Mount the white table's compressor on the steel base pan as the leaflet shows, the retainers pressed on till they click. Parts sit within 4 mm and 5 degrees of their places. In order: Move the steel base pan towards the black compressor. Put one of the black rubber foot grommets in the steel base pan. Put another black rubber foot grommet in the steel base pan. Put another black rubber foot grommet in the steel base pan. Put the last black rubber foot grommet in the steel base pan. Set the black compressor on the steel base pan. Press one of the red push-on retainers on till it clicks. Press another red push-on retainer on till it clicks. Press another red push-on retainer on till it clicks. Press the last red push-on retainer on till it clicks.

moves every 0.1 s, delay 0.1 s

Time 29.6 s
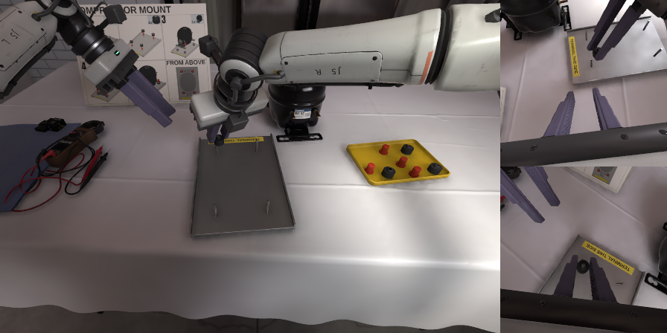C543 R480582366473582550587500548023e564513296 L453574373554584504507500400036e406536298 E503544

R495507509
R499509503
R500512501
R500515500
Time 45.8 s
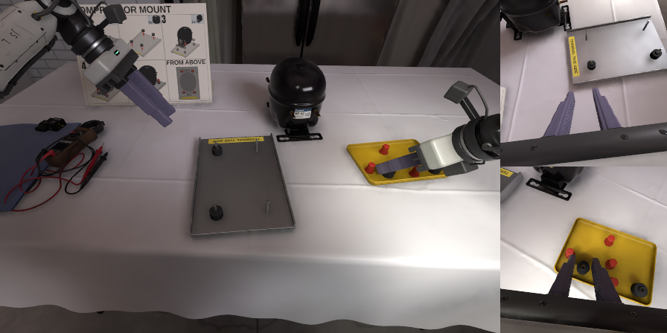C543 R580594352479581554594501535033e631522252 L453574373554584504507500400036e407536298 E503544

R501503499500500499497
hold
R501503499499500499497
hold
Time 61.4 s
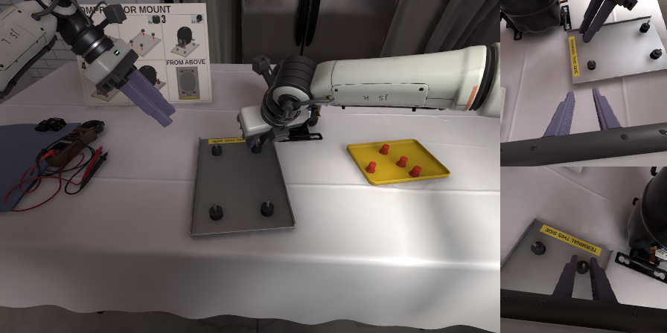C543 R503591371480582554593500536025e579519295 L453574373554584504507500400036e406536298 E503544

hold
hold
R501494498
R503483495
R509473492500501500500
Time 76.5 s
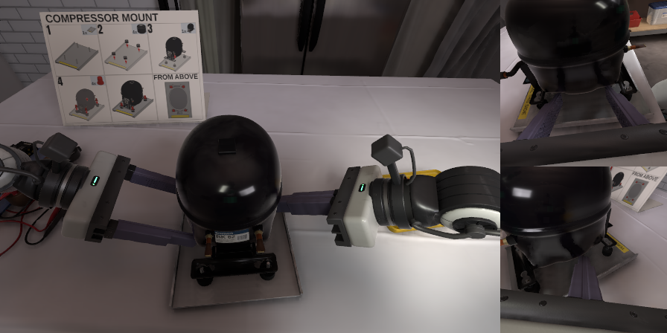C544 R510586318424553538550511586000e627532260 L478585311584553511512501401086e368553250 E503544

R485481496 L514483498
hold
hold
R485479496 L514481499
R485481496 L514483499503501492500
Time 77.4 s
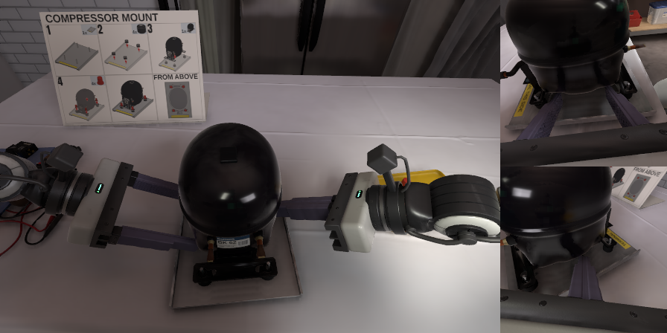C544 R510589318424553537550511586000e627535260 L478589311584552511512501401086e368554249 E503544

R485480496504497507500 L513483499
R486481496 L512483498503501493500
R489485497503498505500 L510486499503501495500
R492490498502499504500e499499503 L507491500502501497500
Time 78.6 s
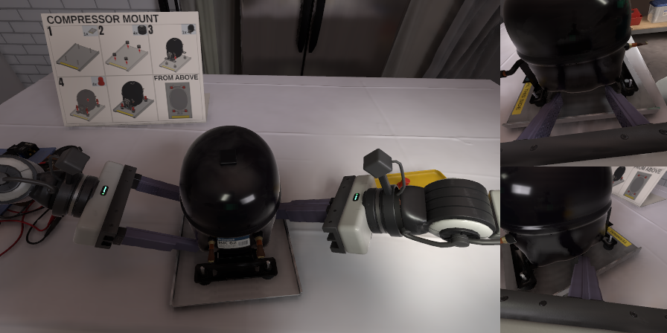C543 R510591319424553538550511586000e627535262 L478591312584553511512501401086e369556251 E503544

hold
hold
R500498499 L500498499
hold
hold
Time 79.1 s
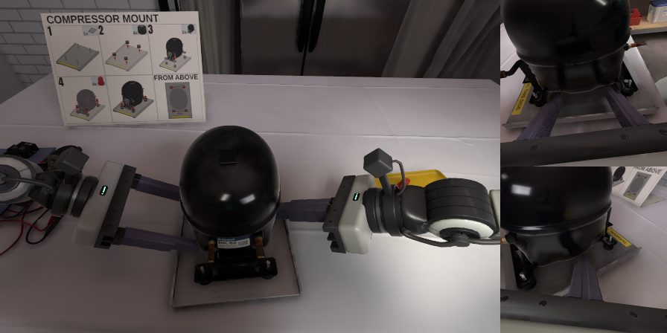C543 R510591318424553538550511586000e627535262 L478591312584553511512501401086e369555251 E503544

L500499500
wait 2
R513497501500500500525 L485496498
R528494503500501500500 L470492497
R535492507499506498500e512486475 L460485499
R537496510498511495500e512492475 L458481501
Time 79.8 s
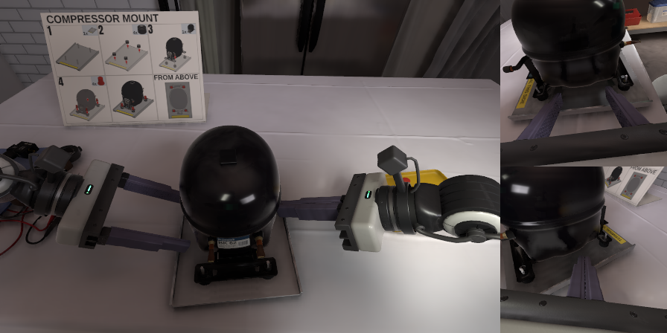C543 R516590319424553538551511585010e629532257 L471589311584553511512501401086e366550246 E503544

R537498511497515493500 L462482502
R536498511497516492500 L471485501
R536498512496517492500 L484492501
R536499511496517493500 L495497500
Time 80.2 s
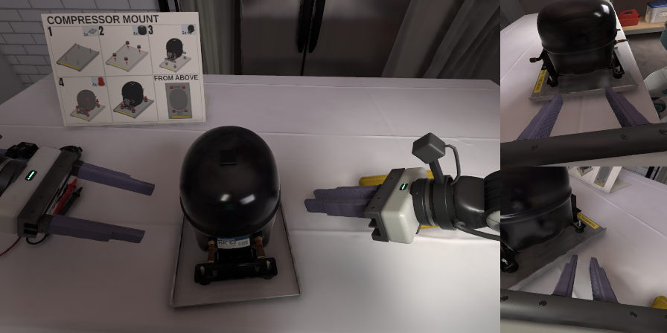C543 R532589324438561550568509573025e633530248 L455582312584553511512501401086e363537239 E503544

R536499511496517494500
R536498510495516494500
R537498510494516494500
R537498510494516495500e499494499
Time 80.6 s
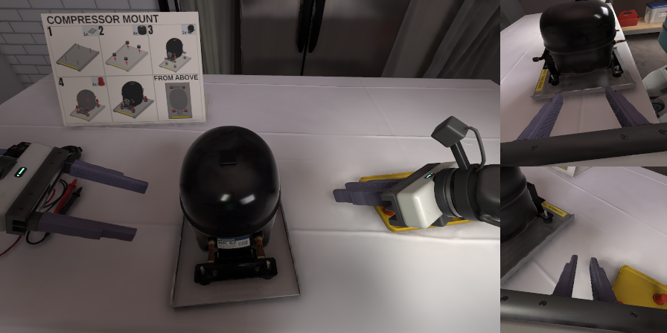C543 R548588328459570559585506553025e635530243 L454581312584553511512501401086e363536238 E503544

R538499510494517495500e499492500
R538499509493517495500
R537498509493516496500
R538497509493516497500
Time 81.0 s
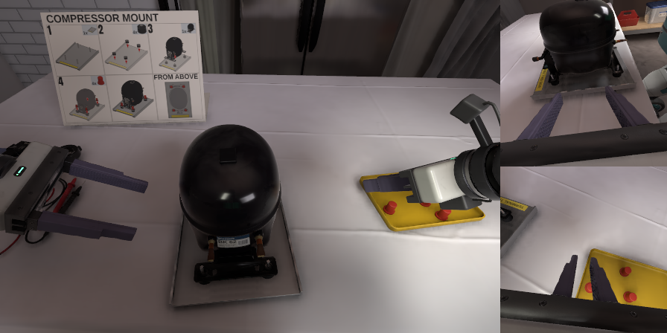C543 R565587332479578559595503530025e635527243 L454580312584553511512501401086e363536238 E503544

R538498508493517497500
R536498508493516497500
R530498506494513498500
R522499504495510499500
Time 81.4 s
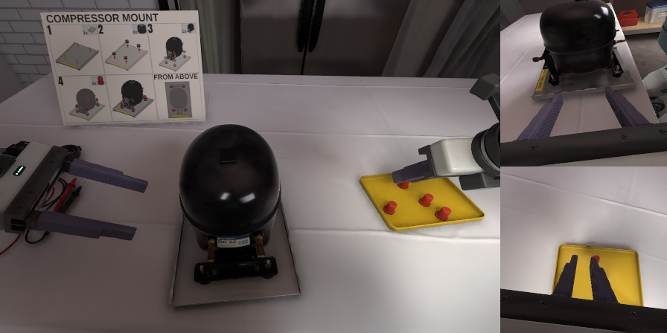C543 R581586336496584554600501505025e634525244 L454580312584553511512501401086e363536238 E503544

R512500502
hold
hold
hold
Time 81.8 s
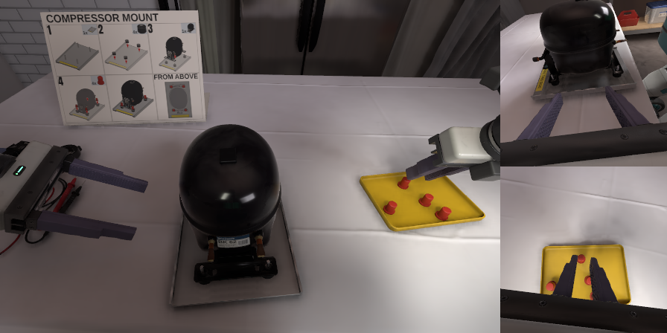C543 R587586337502587550600500497025e634525245 L454580312584553511512501401086e363536238 E503544

R500500501500501500500
hold
L500501501
hold
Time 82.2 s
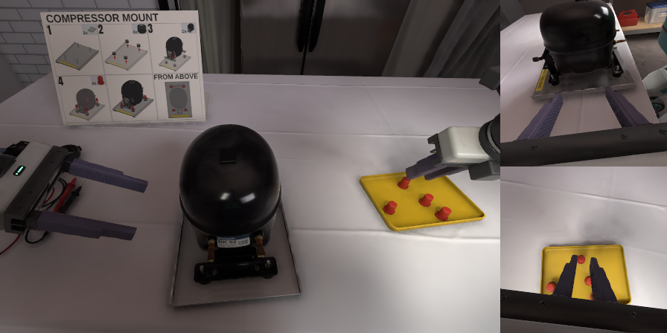C543 R587586338502587550600500496025e633525246 L454580312584553511512501401086e363536238 E503544

L499501500
hold
L500500500
R499501500
R497510503
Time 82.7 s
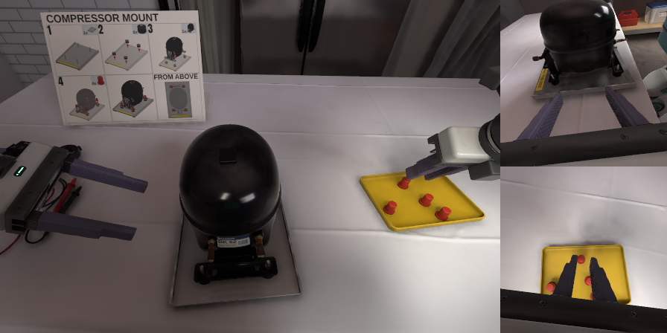C543 R587586338502587550600500496025e633525246 L454581312584553511512501401086e363536238 E503544

R496519506e497500509
R498521506e498500507
R499518503
R499511500
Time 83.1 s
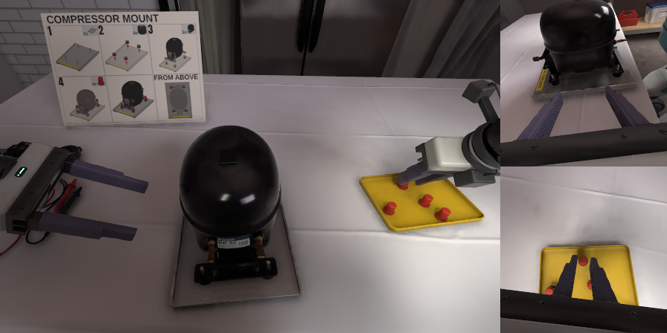C543 R586593339502587550600500496025e633525249 L454581312584553511512501401086e363536238 E503544

hold
R500500500
hold
hold
hold
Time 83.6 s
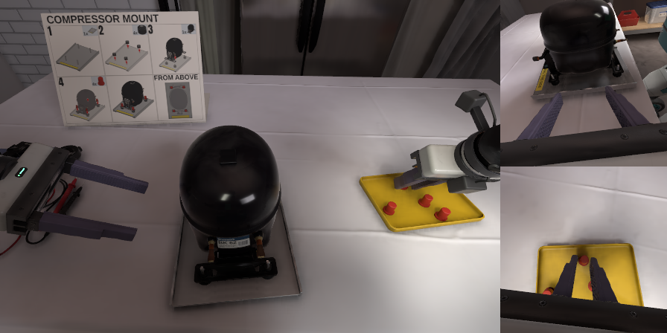C543 R586595340502587550600500496025e632526249 L454581312584553511512501401086e363536238 E503544

hold
R500501500
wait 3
R500500500500500500475
hold
hold
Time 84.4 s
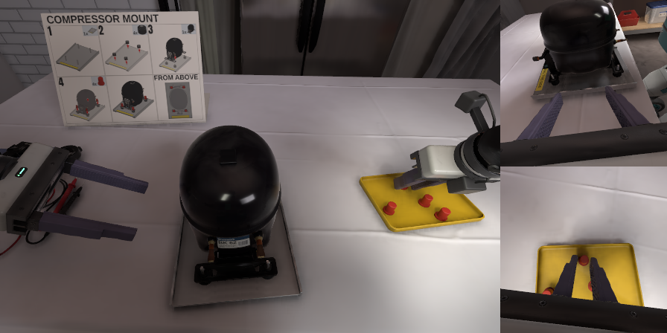C543 R586596340502587550600500496025e632526249 L454581312584553511512501401086e363536238 E503544

hold
hold
hold
R499492500500499500500
R498479500500498500500
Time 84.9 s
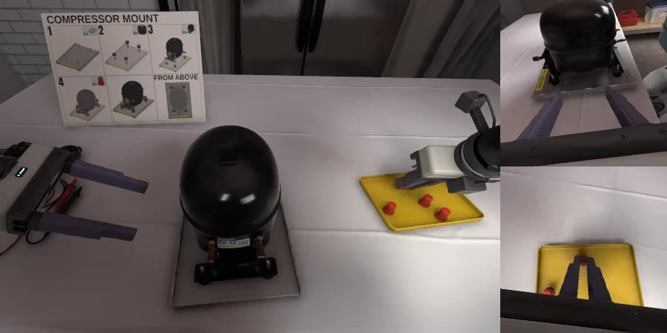C543 R586595340502587550600500496014e632526249 L454581312584553511512501401086e363536238 E503544

R493476501500494500500
R484485502500488500500
R479493504500484500500
R477496504500482500500
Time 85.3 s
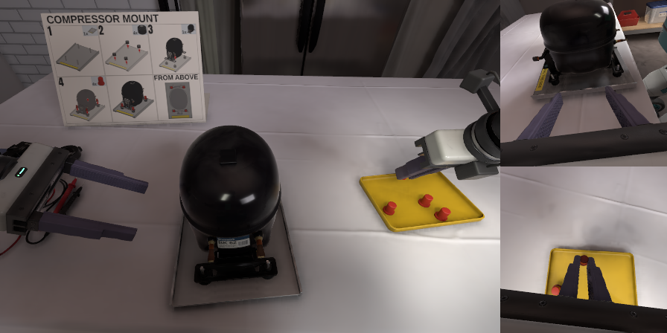C543 R581587340496587550600500509014e632525249 L454581312584553511512501401086e363536238 E503544

R477497503500481500500
R477497503500482500500
R477497503500482500500e496495508
R477497503500482500500
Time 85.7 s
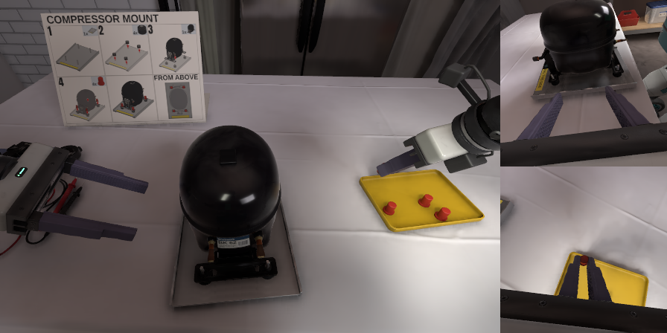C543 R571586342482587546593500536014e631524252 L454581312584553511512501401086e363536238 E503544

R478498503500482500500
R478498502500482501500
R477498502500482501500
R477497502501482500500
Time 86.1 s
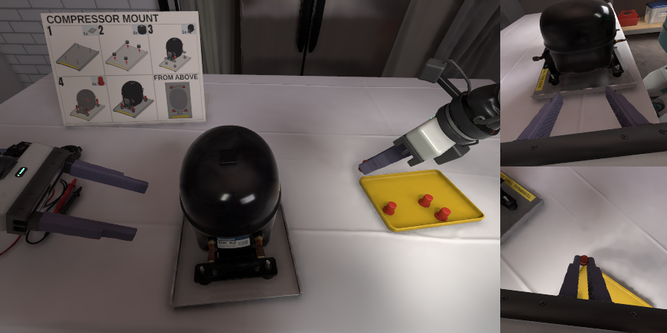C543 R561585343470587540580500560014e629523257 L454581312584553511512501401086e363536238 E503544

R477499501500481500500
R478498502500481500500
R478498502500482500500
R478498501501482500500
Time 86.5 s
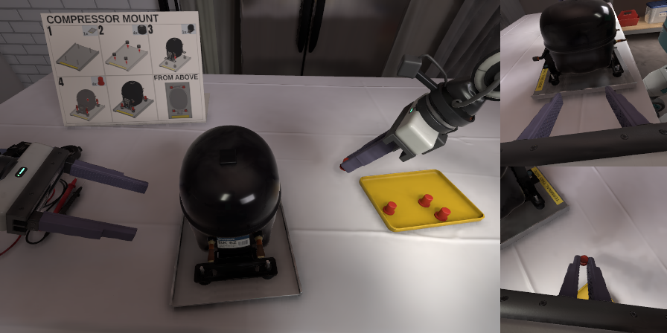C543 R551584344460587530560500580014e625523263 L454581312584553511512501401086e363536238 E503544

R478499500500482500500e487498517
R478498501500482500500
R478497501500482500500
R478498501500482500500
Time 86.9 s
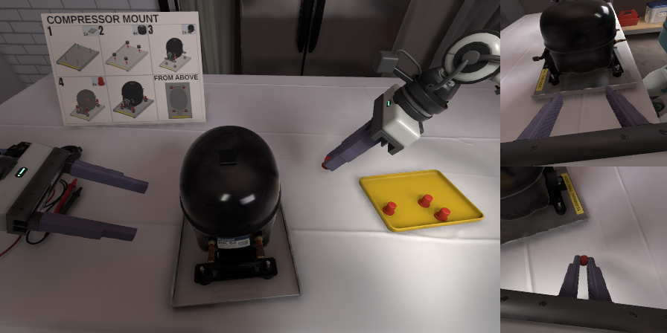C543 R541583344453587518536500593014e619523271 L454581312584553511512501401086e363536238 E503544

R479499501500482500500
R479498500500482500500
R479498500501482500500
R480498501501482500500
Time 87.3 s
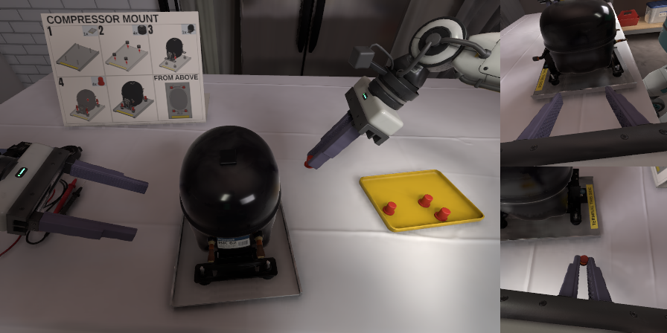C543 R532582344450587504509500600014e611525280 L454581312584553511512501401086e363536238 E503544

R480498501500482500500
R480498500500483500500
R480498500500483500500
R480499500500482500500
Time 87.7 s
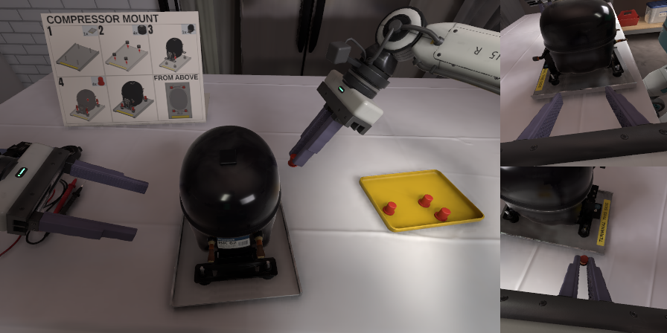C543 R523581344451587491482500598014e600526287 L454581312584553511512501401086e363536238 E503544

R480499501500482500500
R481498501501482500500
R483498501501484499500
R486499501500488499500
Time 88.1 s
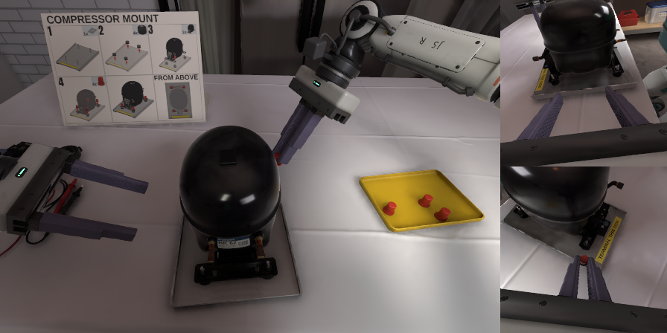C543 R514581344455587478455500589014e585527294 L454581312584553511512501401086e363536238 E503544

R491500500500492500500
hold
hold
hold
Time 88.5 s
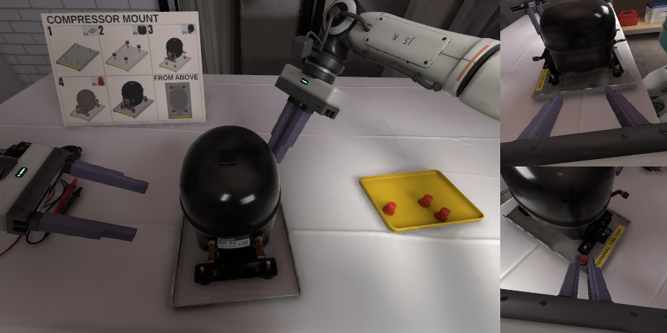C543 R511581344458587474447500585014e576527297 L454581312584553511512501401086e363536238 E503544

hold
R491503495
R483506490
R482507490
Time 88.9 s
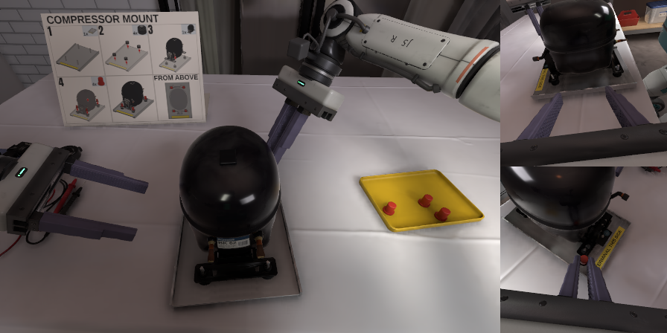C543 R509582343458587474447500585014e577527297 L454581312584553511512501401086e363536238 E503544

R486506492
R492506495
R497507498
R500509500
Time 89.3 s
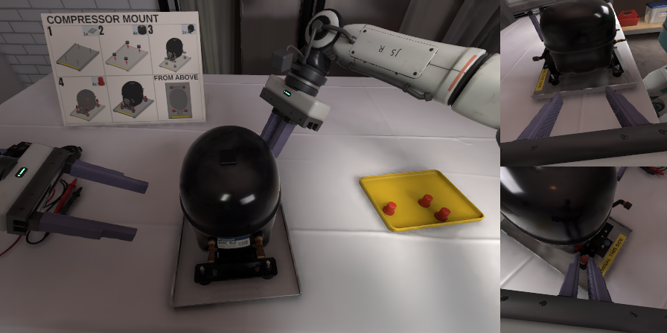C543 R504584340458587474447500585014e576528297 L454581312584553511512501401086e363536238 E503544

R501508500
R500505501
R500502501
hold
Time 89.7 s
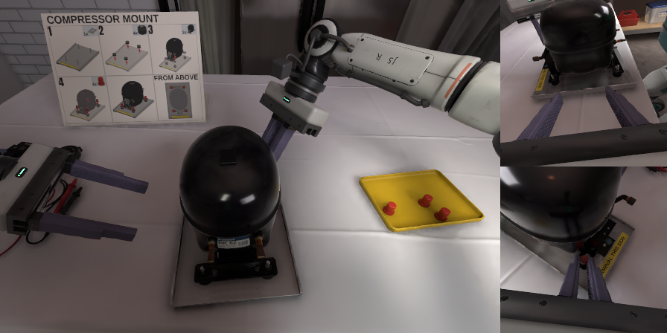C543 R504587340458587473447500585014e577530297 L454581312584553511512501401086e363536238 E503544

R500500500500500500500
R500501500
R500504500
R500507500
R500510500
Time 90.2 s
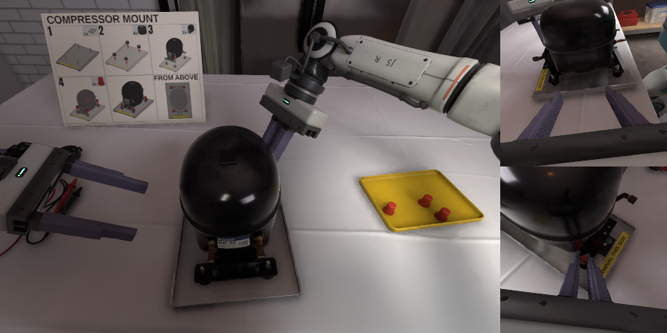C543 R504588340458587473447500585014e576531297 L454581312584553511512501401086e363536238 E503544

R500513500
R500515500
R500517500e498502501
hold
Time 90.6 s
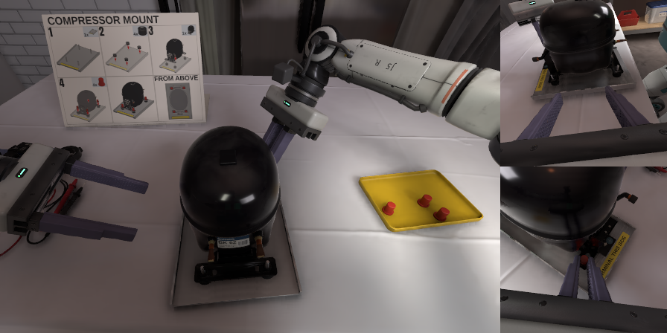C543 R503589340456586473447499585014e577532298 L454581312584553511512501401086e363536239 E503544

hold
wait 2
R500511500
R500506500
R500501500
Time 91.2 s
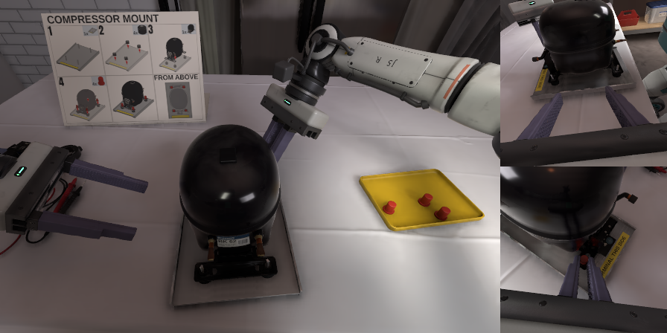C543 R503588340456586473447499585014e576530298 L454581312584553511512501401086e363536239 E503544

R500498500
R500497500
hold
hold
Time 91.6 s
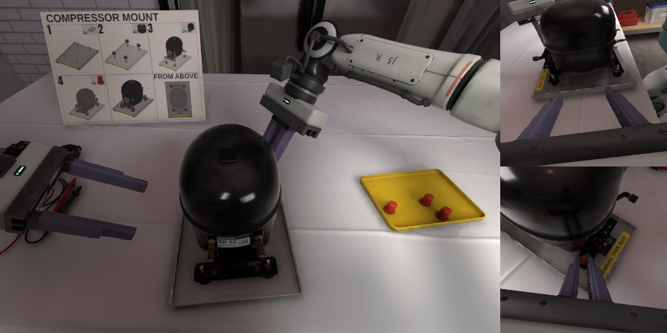C543 R504588340458587473447500585014e577529297 L454581312584553511512501401086e363536238 E503544

R500497500500500500511
hold
hold
hold
R506498504
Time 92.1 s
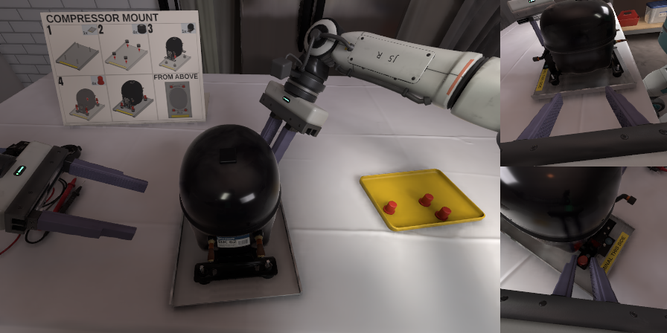C543 R503587340458587474447500585025e577529297 L454581312584553511512501401086e363536238 E503544

R517493510
R529488512500503500500
R537487509500510500500
R541487504500516501500
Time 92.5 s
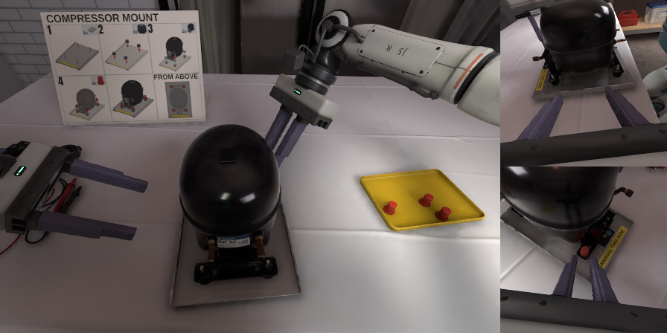C543 R510584343457587474448500586025e579528296 L454581312584553511512501401086e363536238 E503544

R542488501499518501500
R542488500499518501500
R542488500500518500500
R543488500500519500500
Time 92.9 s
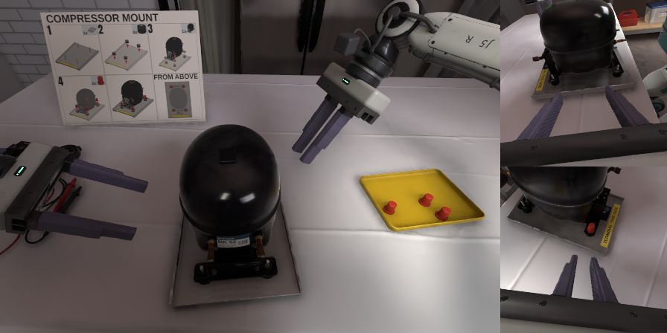C543 R529578344451586486472500596025e598525288 L454581312584553511512501401086e363536238 E503544

R543487500499519501500e534493473
R542488500499518501500e530494473
R542488500500518501500e527494473
R543488500500518500500e525498472
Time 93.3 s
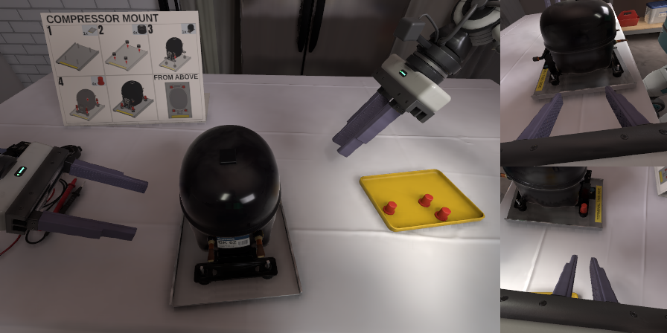C543 R547573345448585500501500600025e614523277 L454581312584553511512501401086e363536238 E503544

R543488500500518500500e522499473
R544488500500518501500e520498472
R544488500500518501500
R543488501500518500500
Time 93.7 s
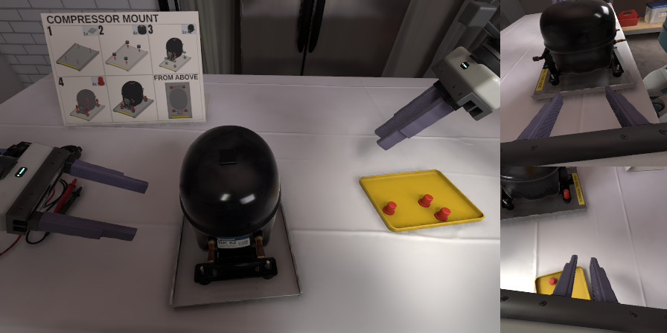C543 R567568345449585515528500596025e624522264 L454581312584553511512501401086e363536238 E503544

R543489501500518500500
R539489500500517501500
R532491500500514500500
R520495500500508500500
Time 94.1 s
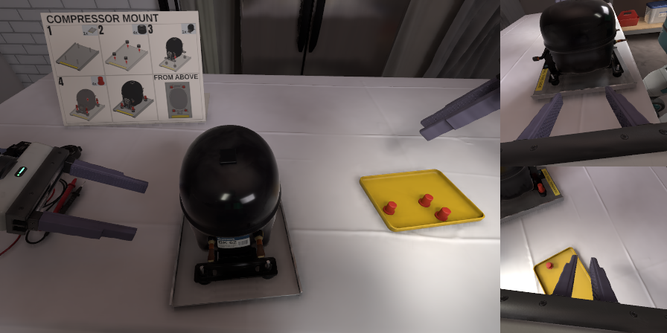C543 R585563345454584529553500585025e630523254 L454581312584553511512501401086e363536238 E503544

R509498500500503500500
hold
hold
hold
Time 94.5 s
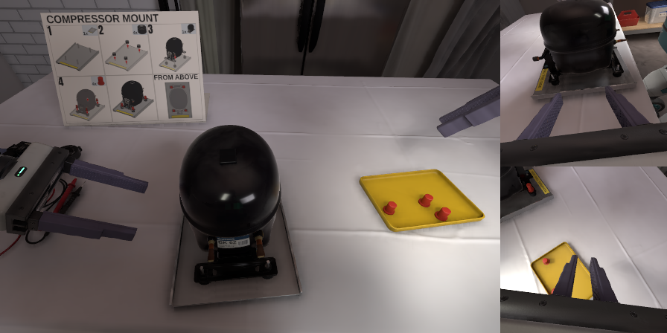C543 R591561345456584532559500580025e631523251 L454581312584553511512501401086e363536238 E503544

hold
L496489499
L491477499
L487468498
L485462498
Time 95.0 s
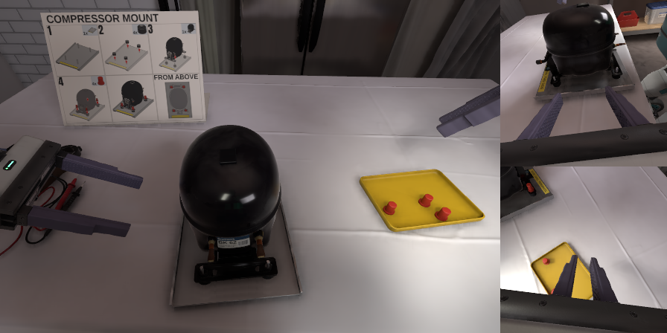C543 R591561345456584532559500581025e631523251 L452576312584553511512501401086e363533237 E503544

L484459498
L484459498
L484459498
L485461498
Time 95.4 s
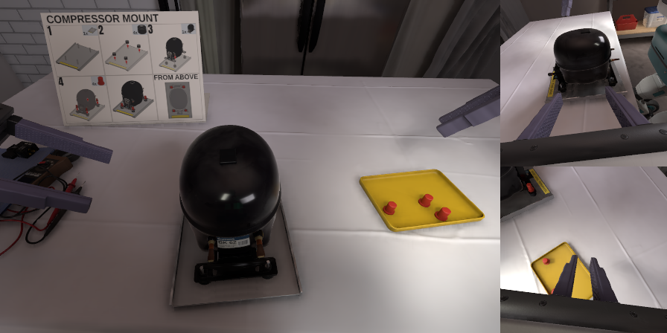C543 R591561345456584532559500581025e631523251 L445559311584553511512501401086e363527233 E503544

L488468498
L491477499
L495488500
L499496500
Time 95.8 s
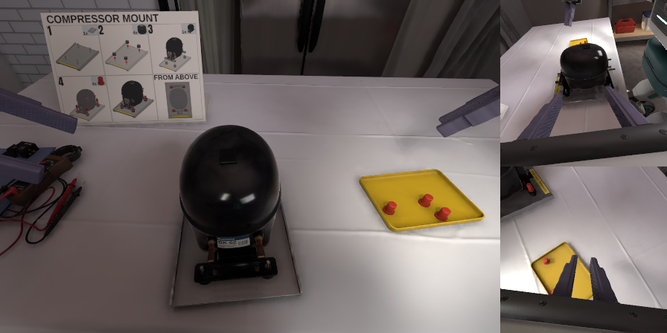C543 R591561345456584532559500581025e631523251 L439545310584553511512501401086e363526232 E503544

hold
hold
hold
L501501502500499499500
L502501505500499498500
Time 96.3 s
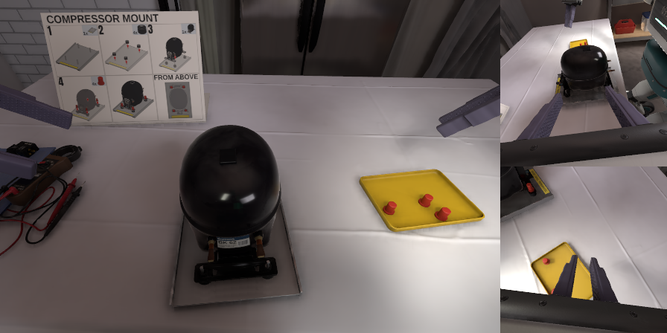C543 R591561345456584532559500581025e631523251 L439543310584553511512501401086e363527233 E503544

L504501508499498496500
L506501513498497495500
L508502516497496494500
L512502519496496493500e500522517
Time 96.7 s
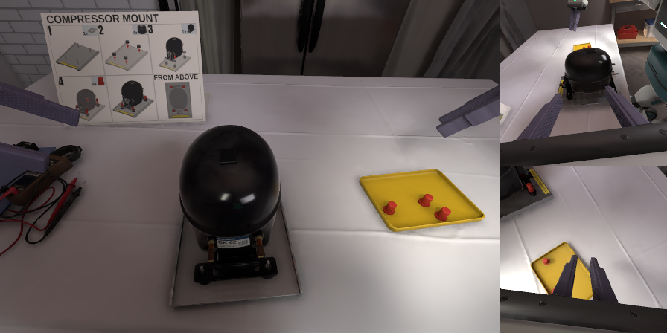C543 R591561345456584532559500581025e631523251 L441544314586549513515499401086e363530235 E503544

Re500499499 L517502521495496492500e503522522
L521501524495496491500e505521525
L527501526494497491500e508522529
L534500527493498492500e512519536
